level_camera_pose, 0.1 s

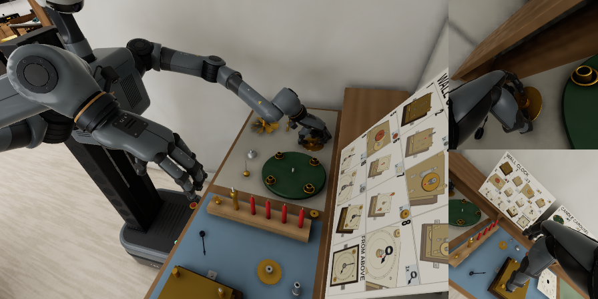R -142 295 285, 0 100 0, 95 0 -30, 96, tips 17 -13 122, 29 106 124, 6 107 125, -18 107 121. L 252 626 691, 0 100 -1, -100 0 -4, 20, tips 17 -21 107, 26 -72 109, 6 -44 75, -13 -40 67. Base. Camera 629, -9 66 75, 99 14 0
R465574321500600500595500470096t500500500i500500500m500500500r500500500 L563657423500600499400500496020t500500500i500500500m500500500r500500500 B500500500

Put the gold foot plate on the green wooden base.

L563657423500600499400500495018t500498500i500503500r500500499
